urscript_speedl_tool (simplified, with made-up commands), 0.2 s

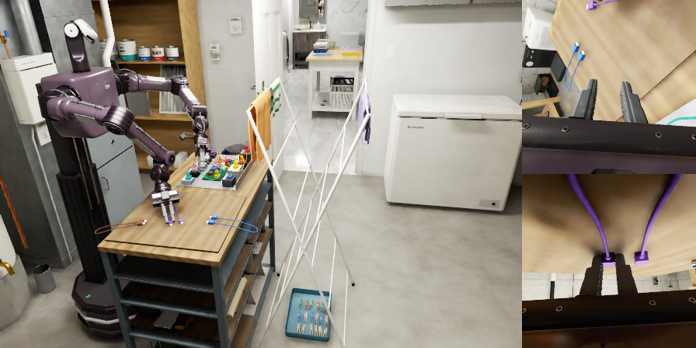R -408 822 1316, 26 68 -68, 93 0 36, 15. L -298 699 1567, 6 71 -70, -31 68 66, 29. Base. Camera 848, -2 43 90, 100 4 0

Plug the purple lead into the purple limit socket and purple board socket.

right: speedl(in_tool([-0.028, -0.005, -0.033, -0.06, 0.02, -0.01]), a=5)
right: rq_move(255)
left: speedl(in_tool([0.007, 0.000, 0.012, 0.01, -0.04, -0.14]), a=5)
left: rq_move(188)
set_base([0.000, 0.000, 0.00])
